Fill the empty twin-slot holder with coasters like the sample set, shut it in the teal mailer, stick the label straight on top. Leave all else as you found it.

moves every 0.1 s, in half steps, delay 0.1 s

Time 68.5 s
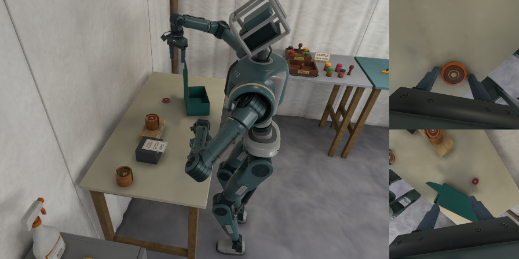C539 R479668613500600500423500563072e541636650 L514757505501600500595499531061e509694431

L500502500
hold
hold
L500484500
L500464498
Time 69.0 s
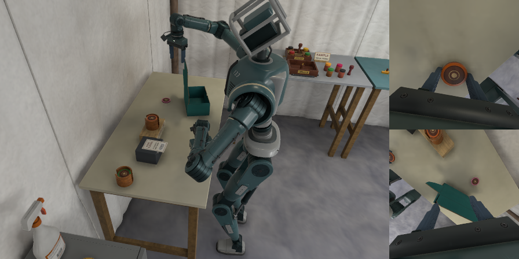C539 R479668613500600500423500563072e541636650 L514756505501600500595499531057e509694431

L493432497
L484410493498502500500
L464408482498504500500
L442420470498506500500
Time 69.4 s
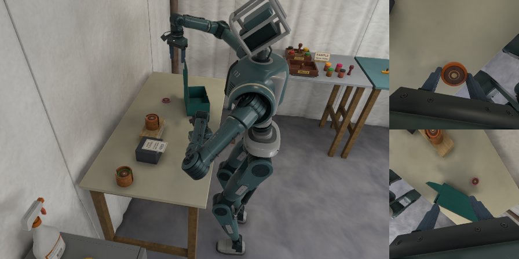C539 R480668613500600500423500563072e541636650 L510739503500600500596500530057e505687429

L418448462500508500500
L403474456498508500500
L399494455498508502500
L397504455500508502500
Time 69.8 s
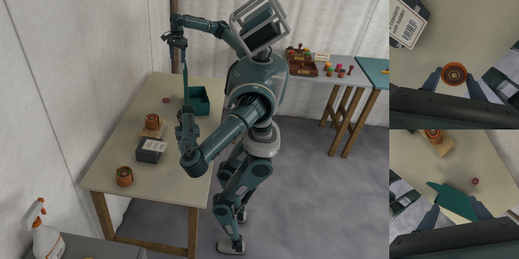C539 R479668613500600500423500563072e541636650 L491732494501600500597499524057e505677422

L395508456500508502500
L394506454498510500500e495476493
L396506453498510500500
L396506453498508502500
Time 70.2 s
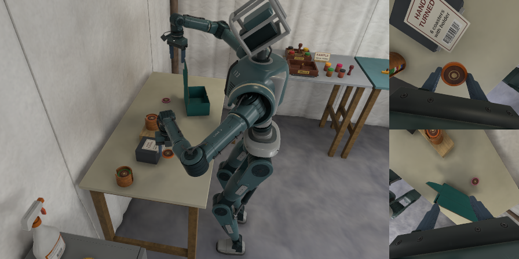C539 R479668613500600500423500563072e541636650 L469733484501600500598499518057e504673420

L397508455498508502500
L397506455498510502500
L395506456500510502500
L397506455500508500500
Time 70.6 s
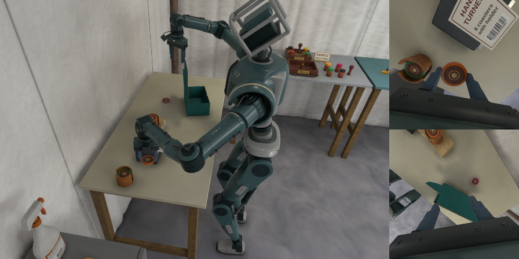C539 R479668613500600500423500563072e541636650 L447734474501600500599499511057e500672424

L399506455498508500500
L406506460498508502500
L425506469498508502500
L452504480
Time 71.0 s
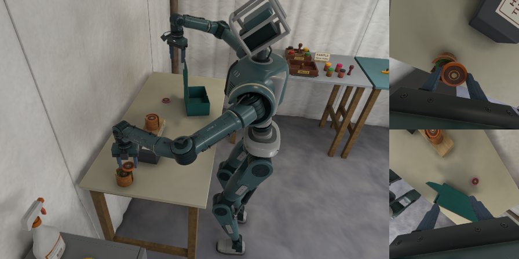C539 R479668613500600500423500563072e541636650 L427735466501600501600499506057e494671433

L478502492
L493500497
hold
hold
L503508504
